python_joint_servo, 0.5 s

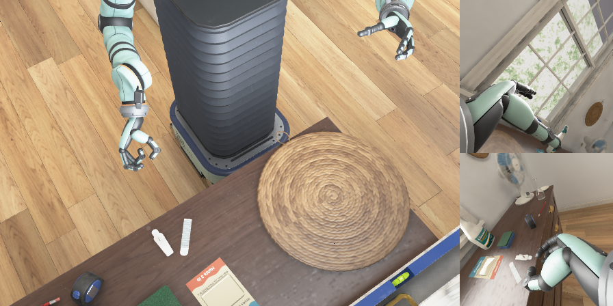R joints -13 13 19 125 23 -74 132, 391 -445 140, 87 18 -45, 0 -93 -38, 12, tips 14 21 90, 15 54 89, 5 36 61. L joints 32 50 -41 107 -109 -10 -106, 508 86 322, 12 -99 10, -97 -14 -21, 81, tips 13 10 103, 18 -89 104, 3 -89 105. Torso joints 324. Camera 918 -535 1092, -41 24 -88, 54 84 -3
right.servo_j([-0.224, 0.230, 0.340, 2.190, 0.399, -1.287, 2.304])
right.gripper.move(0.012)
right.move_thumb(0.014, 0.021, 0.090)
right.move_index(0.015, 0.054, 0.089)
right.move_middle(0.005, 0.036, 0.061)
left.servo_j([0.552, 0.865, -0.712, 1.862, -1.907, -0.177, -1.854])
left.gripper.move(0.081)
left.move_thumb(0.013, 0.010, 0.103)
left.move_index(0.018, -0.089, 0.104)
left.move_middle(0.003, -0.089, 0.105)
torso.move(0.324)

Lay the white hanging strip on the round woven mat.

right.servo_j([0.130, 0.147, 0.201, 1.879, -0.002, -1.669, 2.627])
right.gripper.move(0.018)
right.move_thumb(0.014, 0.018, 0.091)
right.move_index(0.014, 0.061, 0.091)
right.move_middle(0.005, 0.037, 0.063)
left.servo_j([0.551, 0.866, -0.711, 1.865, -1.906, -0.177, -1.854])
